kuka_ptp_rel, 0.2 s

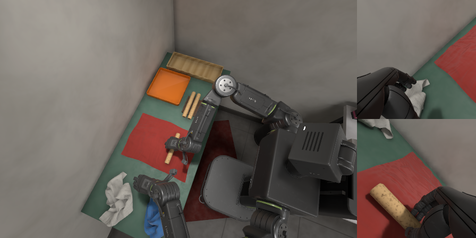R joints 103 12 -117 103 58 -68 99, 504 12 831, 0 -5 -100, 100 5 0, 18, tips 12 24 104, 18 55 105, 4 55 105, -10 52 102, -24 51 92. L joints 123 57 -116 114 75 -65 61, 522 216 982, 1 1 -100, -100 0 -1, 81, tips 13 10 103, 18 -89 104, 3 -90 105, -11 -90 102, -24 -88 86. Torso joints 607. Base. Camera 383 213 1783, 15 -36 -92, -93 -36 -1

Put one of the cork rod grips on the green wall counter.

R: PTP_REL {A1 -0.19, A2 -0.01, A3 -0.08, A4 -0.02, A5 -0.22, A6 0.03, A7 0.10}
R: GRIP(3.7)
